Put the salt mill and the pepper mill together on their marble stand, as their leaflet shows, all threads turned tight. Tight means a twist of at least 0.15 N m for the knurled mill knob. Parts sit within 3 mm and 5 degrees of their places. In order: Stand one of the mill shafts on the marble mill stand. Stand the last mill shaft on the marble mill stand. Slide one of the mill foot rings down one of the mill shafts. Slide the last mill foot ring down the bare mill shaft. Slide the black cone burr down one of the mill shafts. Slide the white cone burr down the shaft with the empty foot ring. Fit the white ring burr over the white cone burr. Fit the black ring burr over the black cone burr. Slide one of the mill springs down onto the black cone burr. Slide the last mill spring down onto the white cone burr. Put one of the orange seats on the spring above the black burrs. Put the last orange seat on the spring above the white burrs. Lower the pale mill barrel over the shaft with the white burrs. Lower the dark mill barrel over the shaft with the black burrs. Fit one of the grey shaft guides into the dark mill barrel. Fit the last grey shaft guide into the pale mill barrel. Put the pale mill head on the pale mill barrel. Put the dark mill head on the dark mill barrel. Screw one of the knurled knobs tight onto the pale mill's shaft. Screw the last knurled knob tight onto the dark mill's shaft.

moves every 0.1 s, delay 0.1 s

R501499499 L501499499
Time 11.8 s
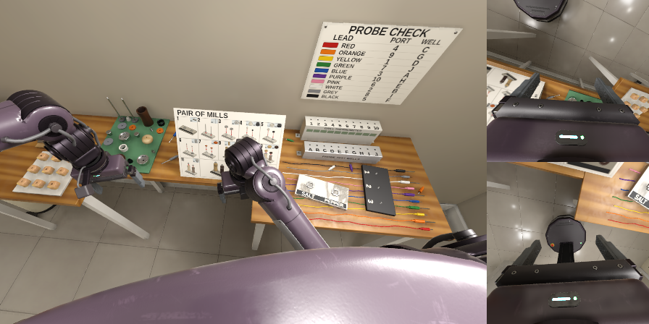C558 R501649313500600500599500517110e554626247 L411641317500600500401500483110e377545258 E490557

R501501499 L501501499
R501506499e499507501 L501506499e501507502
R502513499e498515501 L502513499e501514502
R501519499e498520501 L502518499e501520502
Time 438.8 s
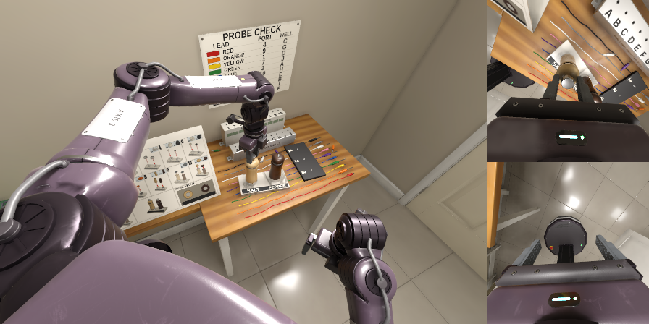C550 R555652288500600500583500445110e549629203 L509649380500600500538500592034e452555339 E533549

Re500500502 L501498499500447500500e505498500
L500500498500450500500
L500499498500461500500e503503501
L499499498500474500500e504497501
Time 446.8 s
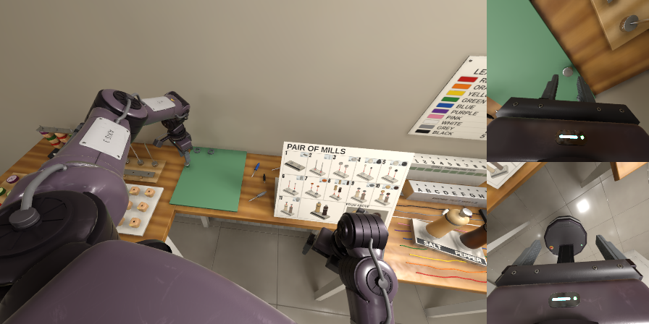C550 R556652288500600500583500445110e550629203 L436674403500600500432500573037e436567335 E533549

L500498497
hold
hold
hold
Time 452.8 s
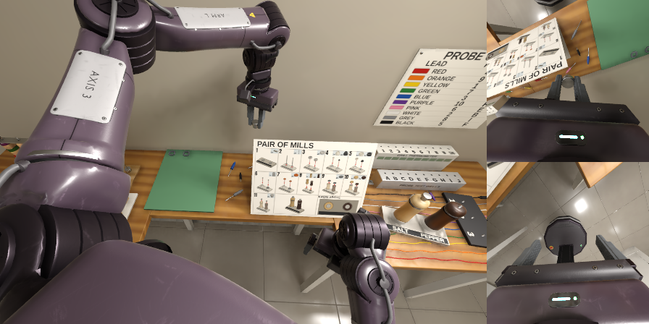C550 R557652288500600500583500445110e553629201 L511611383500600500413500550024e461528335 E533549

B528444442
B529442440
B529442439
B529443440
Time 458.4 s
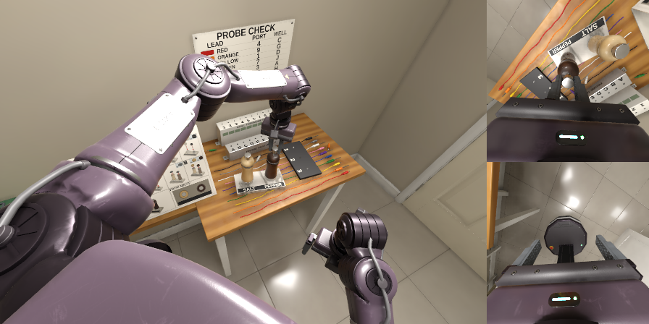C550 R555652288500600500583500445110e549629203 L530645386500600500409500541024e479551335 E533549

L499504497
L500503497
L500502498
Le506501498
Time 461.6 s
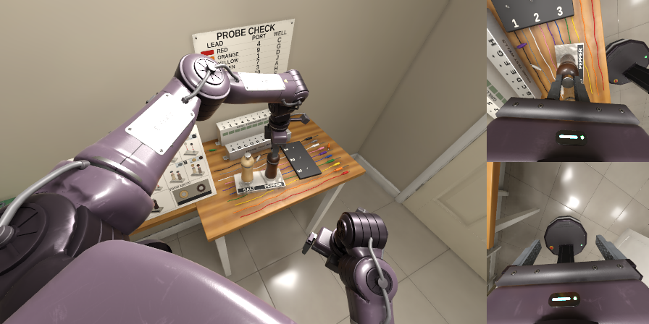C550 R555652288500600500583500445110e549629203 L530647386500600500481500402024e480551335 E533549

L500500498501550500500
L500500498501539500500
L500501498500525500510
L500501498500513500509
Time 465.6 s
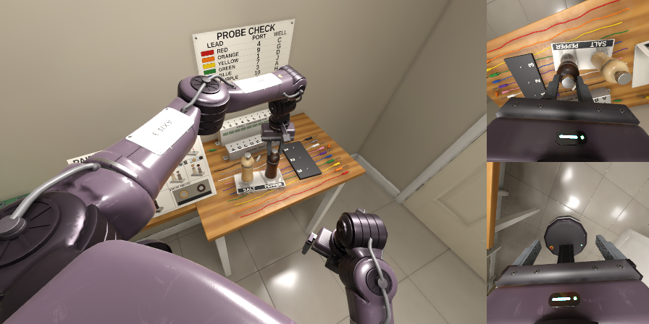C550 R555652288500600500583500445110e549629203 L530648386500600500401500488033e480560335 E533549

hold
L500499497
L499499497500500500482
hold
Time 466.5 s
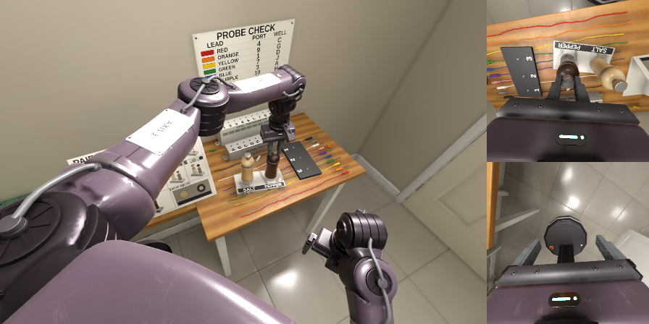C550 R555652288500600500583500445110e549629203 L530648386500600499402500480023e480560335 E533549

hold
L499499497501513500500
L500499497501527500500
L499499498500539500500
L499499498500548500500e506492499
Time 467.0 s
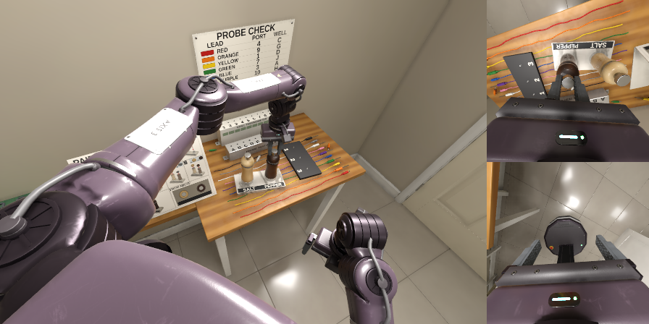C550 R555652288500600500583500445110e549629203 L530648386500600500400500508023e480559335 E533549

L500499498500551500500
L500499497501552500500
L499499497501552500500
L499499498500552500500
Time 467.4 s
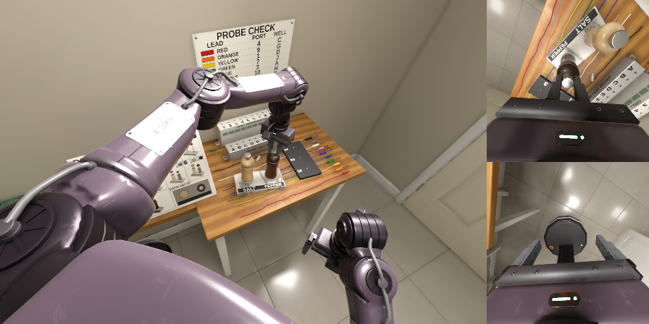C550 R555652288500600500583500445110e549629203 L530648386500600500435500576023e479555335 E533549

L499499498500552500500e507491498
L499499498500552500500
L499499498500552500500e506498498
L499499498501552500500
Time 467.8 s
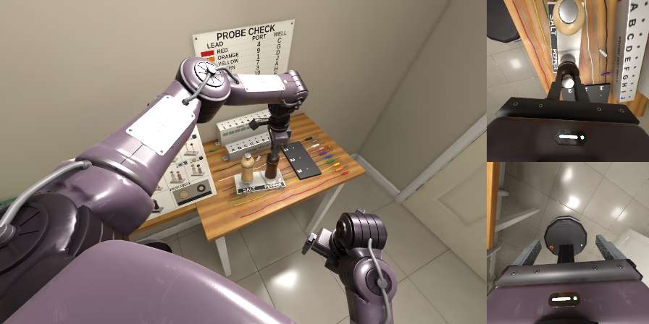C550 R555652288500600500583500445110e549629203 L530648386500600499510500600023e480552335 E533549

L499499498501553500500e503502499
R500499499 L499499499500552500500e506506497
L499499499500552500500e506504497
L499499498501552500500e503503499
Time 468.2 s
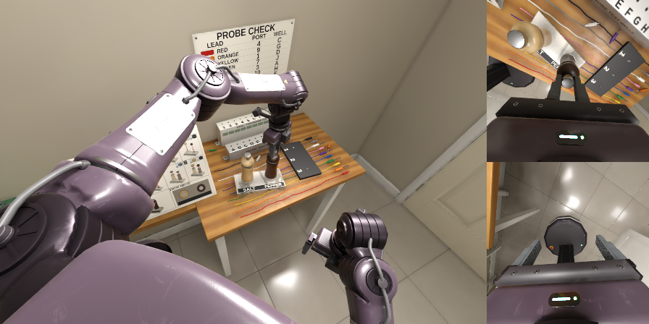C550 R555652288500600500583500445110e549629203 L530647386500600499578500562023e480551335 E533549

L499500498501552500500
L499500498500552500500e505503499
Re500500503 L499499498500553500500e504505499
L499499498500553500500e505504500
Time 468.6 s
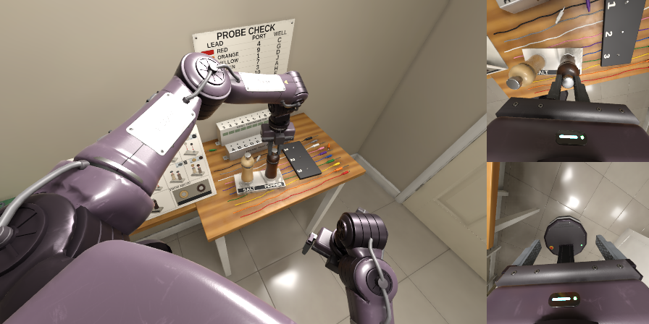C550 R555651288500600500583500445110e549628204 L530646386500600500599500487023e480550335 E533549

L499500499501552500500e504501498
L499500497501552500500e503503499
L499500498501553500500e504504499
L499500498500552500500e505504498
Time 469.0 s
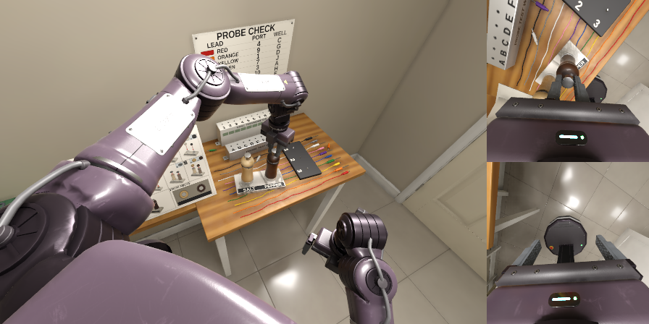C550 R555652288500600500583500445110e549628203 L530648386501600500560500420023e480551335 E533549

L499500498500552501500e507504498
L499500498501552501500e505502498
L499500498500553500500e505503498
L499500499500550500500
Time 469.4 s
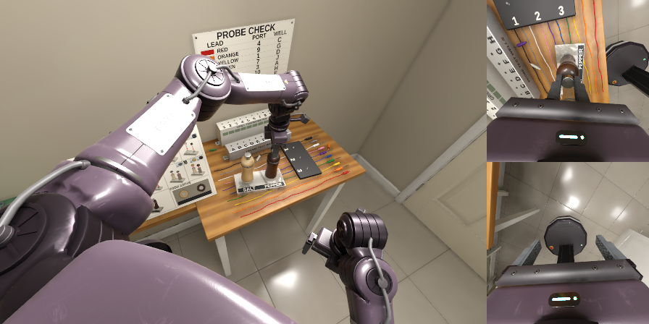C550 R555652288500600500583500445110e549629203 L530648386500600500484500401023e480552335 E533549

L500500498501539500500
L500499498501526500510
L500499498500513500509
hold
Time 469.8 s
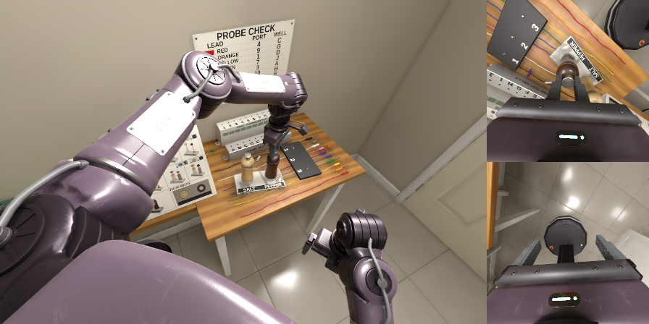C550 R555652288500600500583500445110e549629203 L530648386500600500437500422024e481549335 E533549

hold
L499499498500498500500
L499499498500487500500
L500499498500474500500
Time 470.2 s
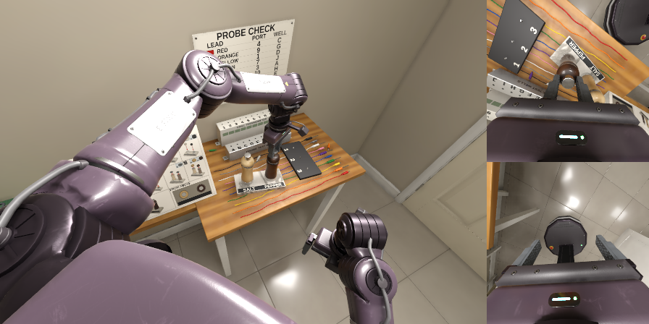C550 R555652288500600500583500445110e549629203 L530648386500600500439500421032e480550335 E533549

L499499498500462500500
L499499498500454500500
L499499498500450500500
L499499498500449500500
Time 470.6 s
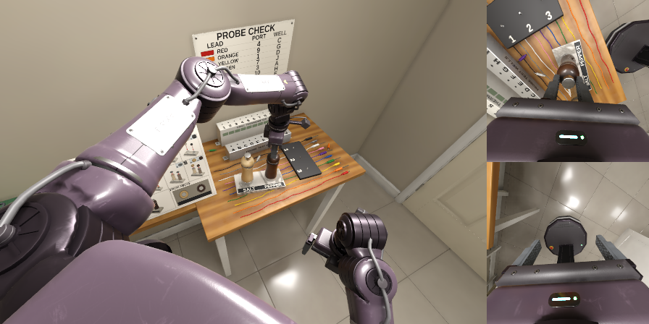C550 R555652288500600500583500445110e549629203 L530648386501600500496500400032e480554335 E533549

L499499497500449501500
L500499498500450501500
L500499497500450500500
L499499497500449500500
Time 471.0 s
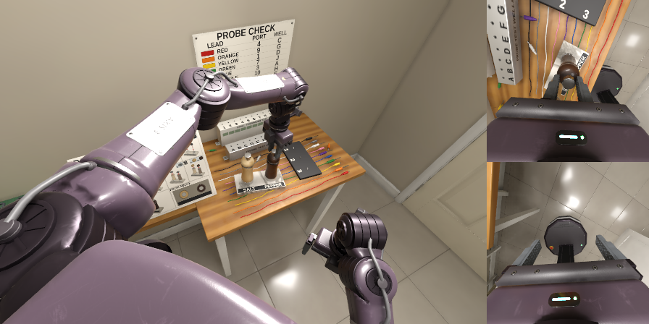C550 R555652288500600500583500445110e549629203 L530648386500600500567500426032e480558335 E533549

L499499498500449500500e505504498
L500499498500450500500
L500499497500450500500e503500498
L499499497500450501500
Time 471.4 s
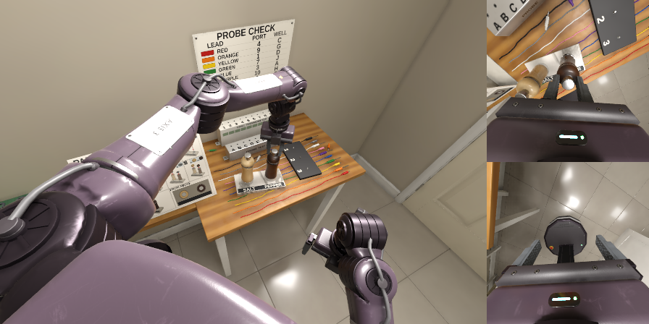C550 R555652288500600500583500445110e549629203 L530648386501600499600499494032e480559335 E533549

L499498498500449501500e506501497
Re500499503 L499499497500449500500
L499499498500449500500e504500498
L499499497500450500500
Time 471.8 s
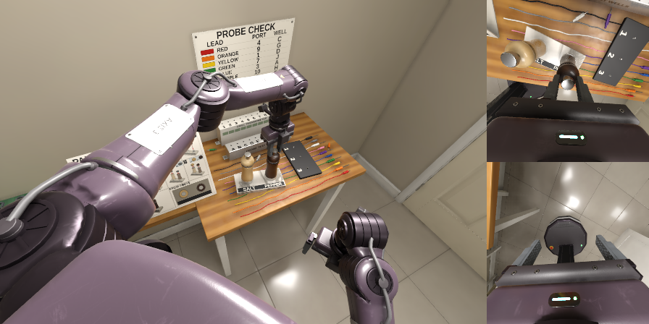C550 R555652288500600500583500445110e549629203 L530648386500600500575500566032e479558335 E533549

L499499497500450500500e504502499
L499499498500449500500
L500499498500449500500e507503498
L499500496500449500500e505500499
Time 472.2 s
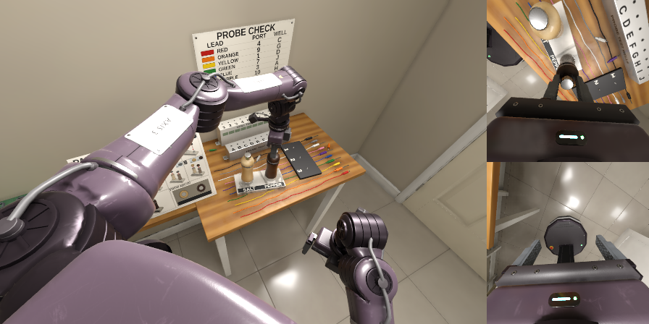C550 R555652288500600500583500445110e549629203 L530648386501600500507500600032e479559335 E533549

Re500500503 L499498497500449501500e506500498
L499499497500449500500
L500499498500450500500e506502497
L499499498500450500500
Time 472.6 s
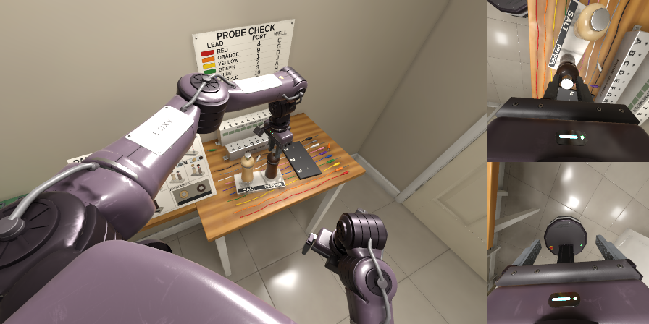C550 R555652288500600500583500445110e549628203 L530648386500600500435500576032e479559335 E533549

L499498497500449500500e505501499
L498499497500449500500
L499498498500449500500
L499500497499451500500
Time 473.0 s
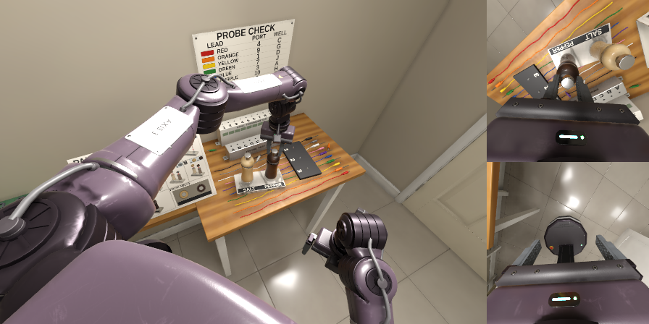C550 R555652288500600500583500445110e549629203 L530648386500600500400500509032e479560335 E533549

L500499497500463500500
L499499497500475500500
L498499498500487500500
hold
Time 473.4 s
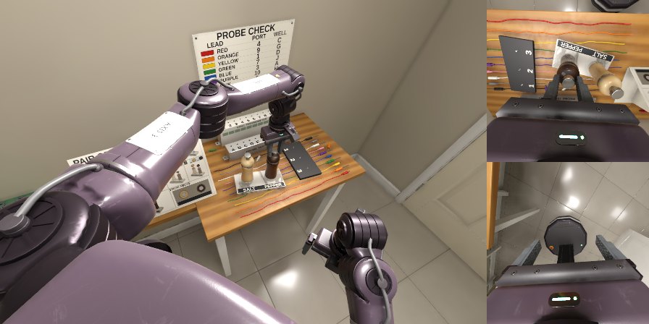C550 R555652288500600500583500445110e549629203 L530648386500600499409500459032e480562334 E533549

hold
L500499497500501500482
hold
hold
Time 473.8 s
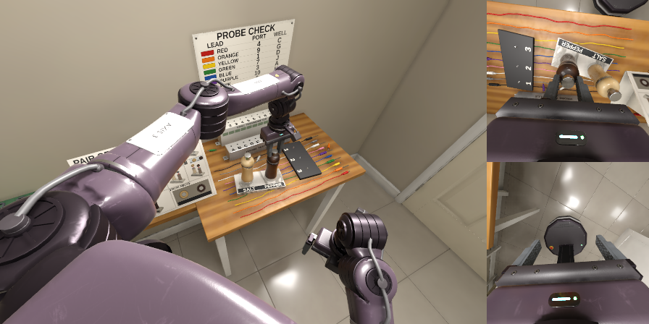C550 R555652288500600500583500445110e549629203 L530648386500600499409500459032e481562334 E533549

hold
hold
hold
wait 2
L499498497501512500500
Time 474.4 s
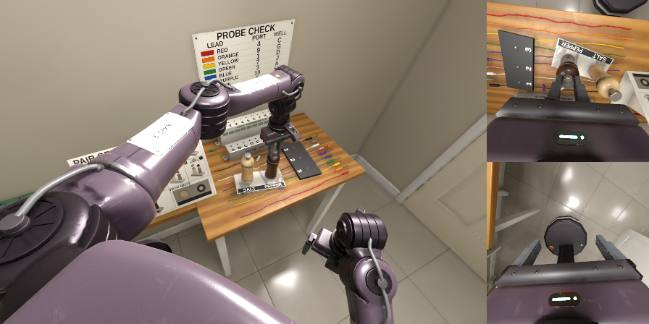C550 R555652288500600500583500445110e549629203 L530648386500600499409500459024e480562334 E533549

L499498497501526500500e500494500
L499498498500540500500
L499498498500549500500
L499498498501553500500
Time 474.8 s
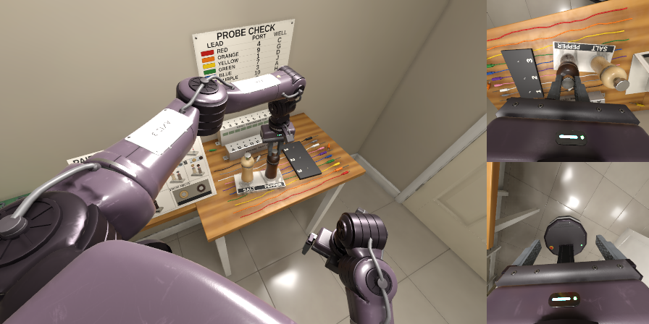C550 R555652288500600500583500445110e549629203 L530648386500600499400500504024e480559335 E533549

L499498498501554500500
L499498497500554500500
L499498498500554500500e508491498
L500498498501554500500
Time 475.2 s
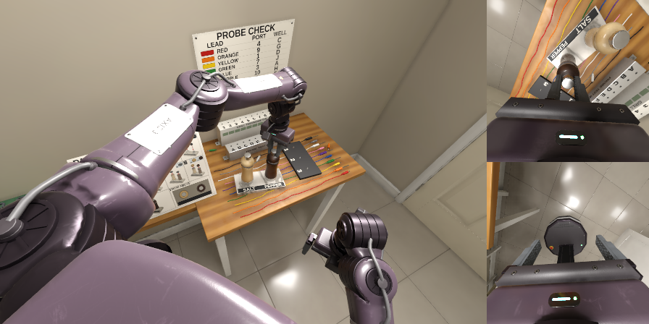C550 R555652288500600500583500445110e549629203 L530648386501600499435501576024e479556335 E533549

L500498497501554500500
L499498498501554500500
L499499498501554500500
L499499498501554500500e505499499
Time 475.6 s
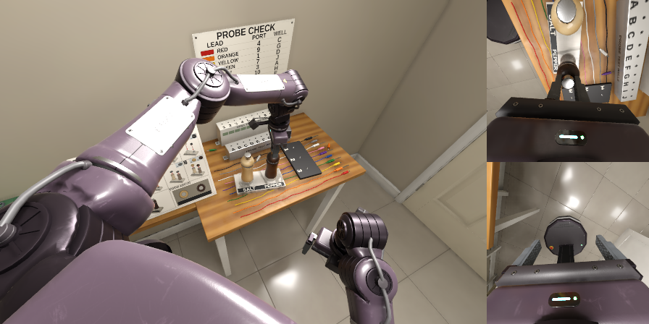C550 R555652288500600500583500445110e549629203 L530648386501600499513501599024e480551335 E533549

L499499498501554500500e504504499
L499499499501554500500
L499499498501554500500e504503499
Re500500503 L500499498501554500500
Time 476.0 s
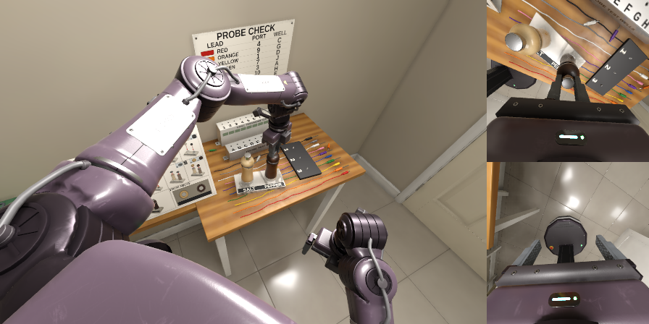C550 R555652288500600500583500445110e549628203 L530649386500600500582500557024e480552335 E533549

L499499498500554500500e505503499
L499499498500555500500e505503499
L499499498500554500500e505502499
L499499498501554500500e504504499
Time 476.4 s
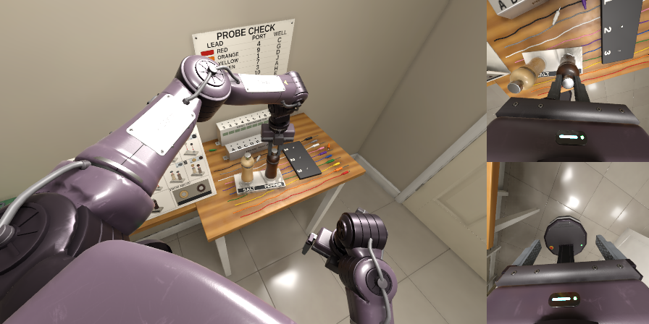C550 R555652288500600500583500445110e549629203 L530648386500600500598500478024e480551335 E533549

Re499500503 L499499498501554500500
L499499498500554500500e505503497
L499499498500554500500e505505498
L500499499500554500500
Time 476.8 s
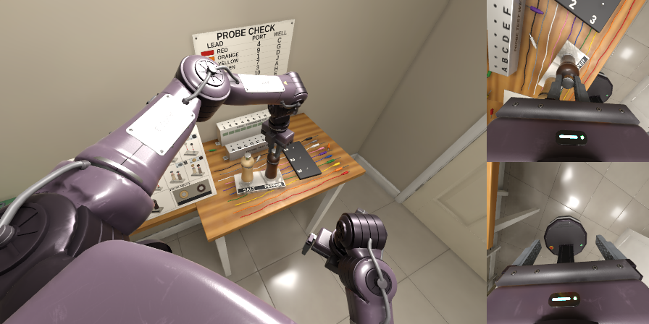C550 R555652288500600500583500445110e549628203 L530648386500600500550500413024e480552335 E533549

L500499498501554500500e504501498
L500499498501554500500e504505499
L499499498501552500500
L499499498500540500500
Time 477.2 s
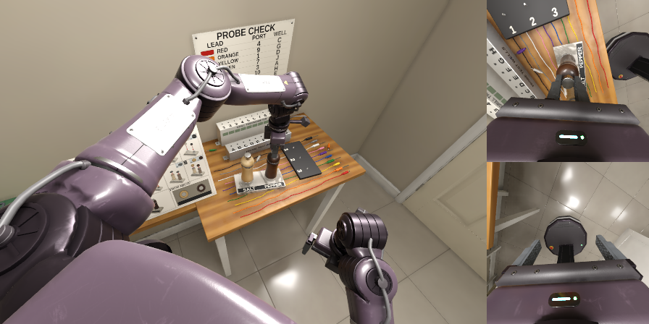C550 R555652288500600500583500445110e549629203 L530648386500600500471500404024e480550335 E533549

L499499498500526500510
L500499498500513500509
hold
hold
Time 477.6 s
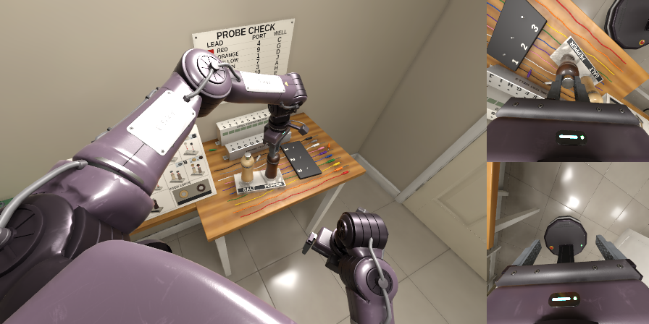C550 R555652288500600500583500445110e549629203 L530648386500600500440500420027e481549335 E533549

L499499498500498500500
L499499498500487500500
L499499498500474500500
L499499498500462500500
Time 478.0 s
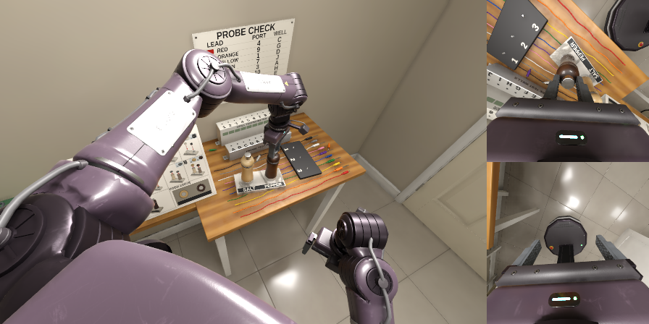C550 R555652288500600500583500445110e549629203 L530648386501600499452500412033e480550335 E533549

L499499498500454501500
L499499498500450501500
L500499498500449500500
L499499498501449500500
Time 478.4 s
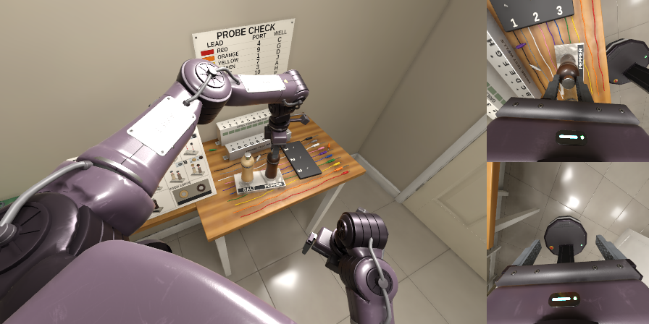C550 R555652288500600500583500445110e549629203 L530648386500600499520499402033e480554335 E533549

L499499498501450500500
L499499497500450500500
L499499498500449500500
L500499498500449500500e507505497
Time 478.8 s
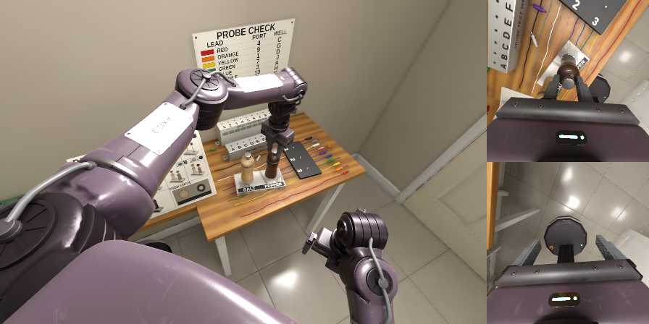C550 R555652288500600500583500445110e549629203 L530648386500600500583500445033e479558335 E533549

L500499498500450500500
L500499497500450500500e506500498
L499499496500449500500
L499498498500449500500e505500498
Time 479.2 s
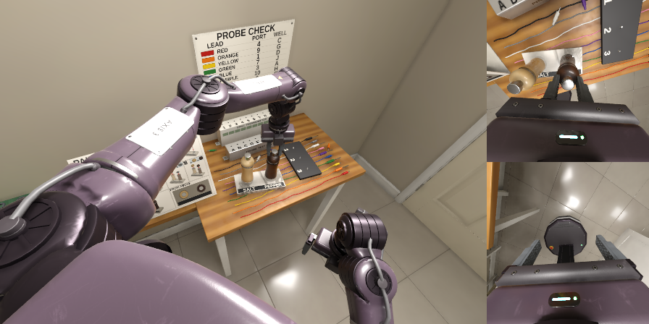C550 R555652288500600500583500445110e549629203 L530648386500600500598500518033e479559335 E533549

L499500497499449500500
L500498498500450500500e507502498
L499499497500450500500e504500499
L499498498500449500500
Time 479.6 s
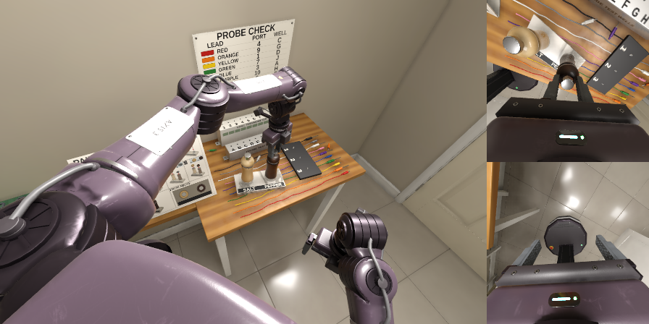C550 R555652288500600500583500445110e549628203 L530649386500600500557500582033e479559335 E533549

L499499497500449500500e505502499
L499500497500449501500
L499498498500449500500e505501499
L499499497500449500500e504500498
